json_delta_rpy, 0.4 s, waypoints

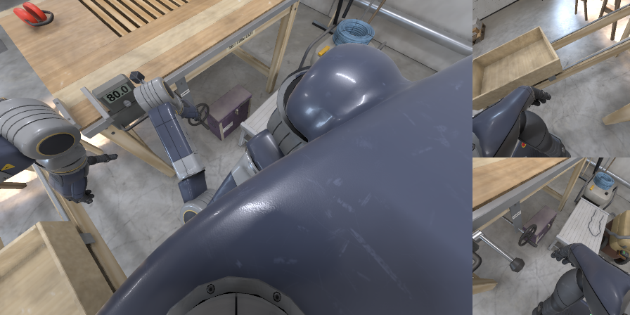R 468 -132 876, 20 33 -92, 16 -94 -30, 96, tips 15 -11 123, 21 103 125, 4 106 126, -13 104 122, -28 101 104. L 421 147 970, 25 -21 -94, 5 -97 23, 96, tips 15 12 123, 21 -106 124, 4 -106 125, -13 -107 122, -28 -104 102. Camera 72 -39 1389, 25 -26 -93, -71 -71 0

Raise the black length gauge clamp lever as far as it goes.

{"right": {"position": {"x": -17.5, "y": 0.3, "z": 0.9}, "rotation": {"roll": -0.1, "pitch": 0.4, "yaw": 0.0}, "thumb": {"thumb_x": -0.1, "thumb_y": -1.4, "thumb_z": -0.5}, "index": {"index_x": 0.1, "index_y": 2.4, "index_z": -1.5}, "middle": {"middle_x": -0.1, "middle_y": 0.6, "middle_z": -0.1}, "ring": {"ring_x": 0.0, "ring_y": 2.3, "ring_z": -0.2}, "little": {"little_x": 0.6, "little_y": 0.0, "little_z": -0.1}}, "left": {"position": {"x": 0.4, "y": 0.3, "z": 0.0}, "rotation": {"roll": 0.1, "pitch": -0.1, "yaw": 0.0}}}
